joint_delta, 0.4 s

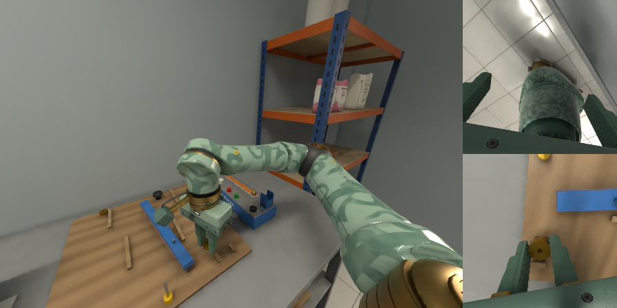R joints 119 55 -86 126 -118 119 110, 452 -221 95, 0 0 -100, 98 18 0, 24. L joints 61 97 -33 144 142 -115 118, 330 350 63, -7 -1 -100, 49 -87 -3, 110. Torso joints 150. Base. Head -46 20. Camera 223 -67 420, 65 -67 -35, -72 -70 0

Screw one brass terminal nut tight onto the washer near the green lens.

R509518496496504499449476 L500500501501501499501500 B500500500
